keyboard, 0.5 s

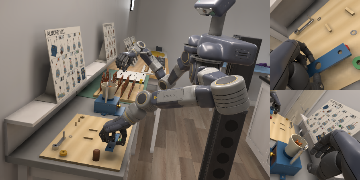R -30 332 1505, -27 85 -45, -39 -53 -75, 20, tips 15 30 124, 21 64 125, 4 64 125, -12 65 122, -28 67 109. L -27 505 883, 0 100 0, 99 0 -12, 15, tips 17 -26 107, 18 -66 108, 6 -45 63, -10 -42 56, -22 -42 51. Base. Camera 549, 4 29 96, 99 -13 0

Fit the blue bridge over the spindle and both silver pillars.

L> a9 r50 w107 x15 ring 0 -1 -1
